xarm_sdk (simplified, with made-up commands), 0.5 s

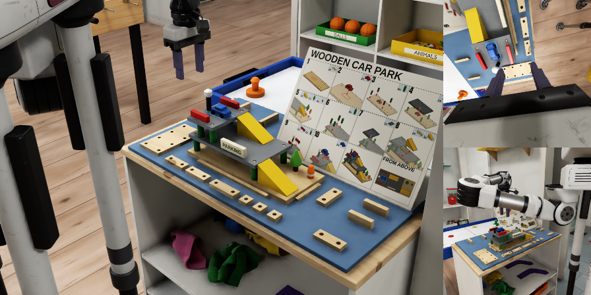R 552 -215 277, 1 0 -100, -81 59 0, 54. Base. Camera -668 -538 757, 85 18 -49, 18 -98 -4
arm.set_servo_cartesian([552.3, -215.5, 276.7, -179.9, 0.4, -126.1])
arm.set_gripper_position(418)
base.move(0.0, 0.0, 0.0)

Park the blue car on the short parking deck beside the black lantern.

arm.set_servo_cartesian([547.2, -209.1, 279.3, -180.4, 0.4, -126.1])
arm.set_gripper_position(849)
